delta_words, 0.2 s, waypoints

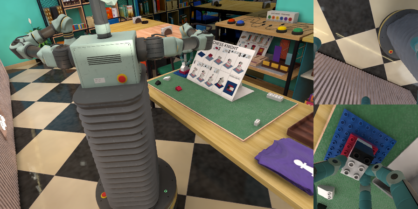R 161 610 1526, 0 100 0, 63 0 -78, 18, tips 0 -40 146, 5 2 147, -5 2 147. L -555 449 1329, 0 100 0, 100 0 0, 142, tips 0 82 147, 71 -41 147, -71 -41 147. Base. Camera 702, -5 52 85, 100 10 0

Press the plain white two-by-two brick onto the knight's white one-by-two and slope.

R near 1 tipnear 1 open 2t500498500i502501500m498501500 L right 0 tipaway 0 B500500500
